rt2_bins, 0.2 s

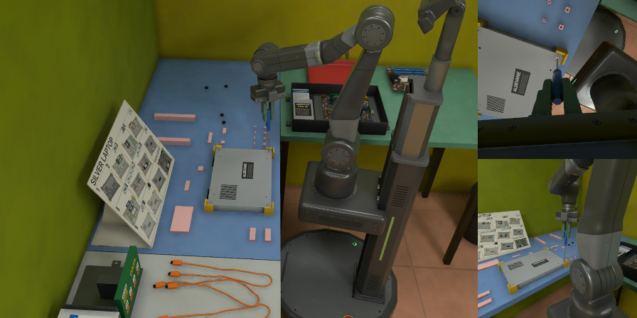R 322 -56 171, -8 13 -99, -81 -58 0, 13. Base. Camera 96 1314 1151, 18 -74 -65, -97 -24 0

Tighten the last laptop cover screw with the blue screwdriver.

0 127 131 127 128 130 117 245 128 128 128
